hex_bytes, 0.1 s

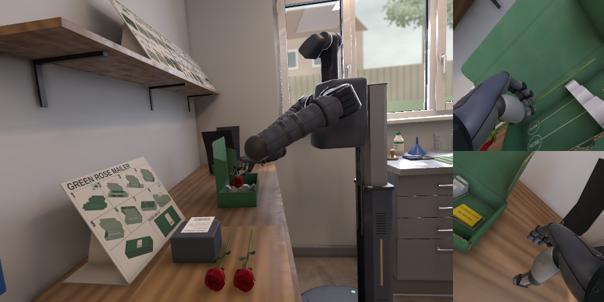R 145 290 1587, -8 100 1, -99 -8 14, 80, tips 15 -1 124, 21 94 125, 4 94 125, -12 94 122, -28 95 107. L 39 282 1256, -53 85 5, 83 52 -21, 0, tips 15 -38 124, 23 -54 125, 6 -52 125, -10 -43 56, -22 -42 51. Base. Camera 393, -1 13 99, 100 8 0

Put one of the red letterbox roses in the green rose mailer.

8008008008008008002AB80080080080080080080080080080080080080080080090C79083981E7FF80CFF8800800800800800800800800800800800800800800800800800800
